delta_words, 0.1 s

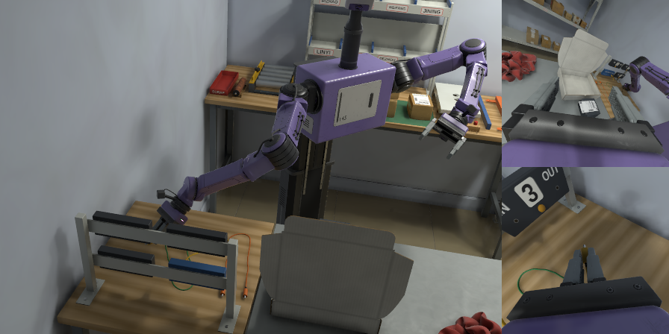R -269 1143 1351, -60 66 -46, -60 0 80, 13. L 634 825 1483, -63 25 -73, -77 -32 55, 94. Base. Camera 1222, 2 53 85, 100 -4 0

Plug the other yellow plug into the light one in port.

R right 10 up 60 near 25 ccw 13 close 12 L right 0 B500500500
